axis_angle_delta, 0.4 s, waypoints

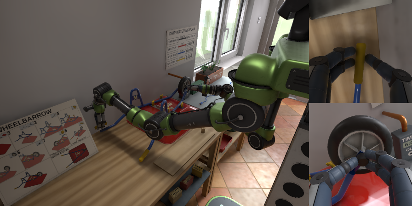R 574 -280 178, 98 -2 -20, -9 -94 -33, 10, tips 0 -12 143, 12 15 146, -12 15 147. L 795 309 71, -4 15 -99, 96 -26 -8, 15, tips 0 16 145, 12 -17 146, -12 -16 146. Base. Camera -49 811 730, 57 -67 -48, -76 -66 1

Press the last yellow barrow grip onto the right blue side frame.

right position: 0.0 -0.1 -0.2; rotation: 0.25 0.81 0.53 0.3; gripper: 0.0; thumb: 0.0 2.8 -1.8; index: 0.0 -2.2 -0.9; middle: 0.0 -2.7 -1.4
left position: 1.0 4.2 -1.5; rotation: -0.27 0.65 0.71 0.1; gripper: 1.2; thumb: 0.0 -0.1 0.0; index: 0.0 0.1 -0.1; middle: 0.0 0.2 0.0
base: 0.0 0.0 0.0
